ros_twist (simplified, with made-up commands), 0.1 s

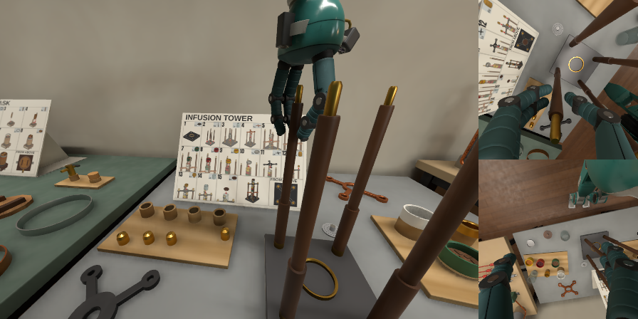R 250 -303 1164, 0 -1 -100, 0 100 -1, 126, tips 0 -75 146, 12 74 147, -12 74 147. L 458 6 1023, 0 0 -100, -82 -57 0, 21, tips 0 18 145, 12 -17 147, -12 -22 147. Base. Head 15 23. Camera 198 25 1073, 89 24 -39, 27 -96 0

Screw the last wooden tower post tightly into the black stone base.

right_twist: {linear: {x: 0.000, y: 0.000, z: 0.000}, angular: {x: 0.00, y: 0.00, z: 0.00}}
right_gripper: {position: 0.126}
right_thumb: {thumb_x: 0.000, thumb_y: 0.000, thumb_z: 0.000}
right_index: {index_x: 0.000, index_y: 0.000, index_z: 0.000}
right_middle: {middle_x: 0.000, middle_y: 0.000, middle_z: 0.000}
left_twist: {linear: {x: 0.005, y: -0.004, z: 0.001}, angular: {x: 0.00, y: -0.01, z: 2.05}}
left_gripper: {position: 0.019}
left_thumb: {thumb_x: 0.000, thumb_y: 0.000, thumb_z: 0.000}
left_index: {index_x: 0.000, index_y: 0.000, index_z: 0.000}
left_middle: {middle_x: 0.000, middle_y: 0.000, middle_z: 0.000}
cmd_vel: {linear: {x: 0.000, y: 0.000}, angular: {z: 0.00}}
head: {pan: 0.00, tilt: 0.00}
